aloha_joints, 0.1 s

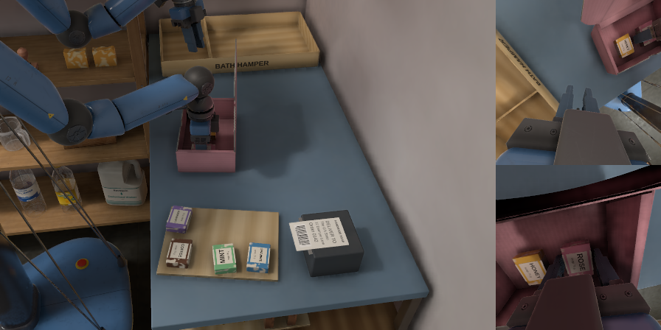R joints -22 22 70 0 -92 37, 532 -34 17, 0 -1 -100, -25 -97 1, 58. L joints 10 22 97 14 -112 -56, 573 251 174, 15 -21 -97, -79 -61 1, 22. Torso joints 804. Base. Camera 388 -1003 902, 19 69 -69, 97 -25 2
[0.175, 0.389, 1.693, 0.252, -1.956, -0.974, 0.23, -0.385, 0.382, 1.227, -0.006, -1.612, 0.641, 0.62, 0.804, 0.000, 0.000, 0.000]

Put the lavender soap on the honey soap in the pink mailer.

[0.175, 0.389, 1.694, 0.252, -1.956, -0.974, 0.23, -0.385, 0.380, 1.252, -0.006, -1.636, 0.641, 0.62, 0.804, 0.000, 0.000, 0.000]
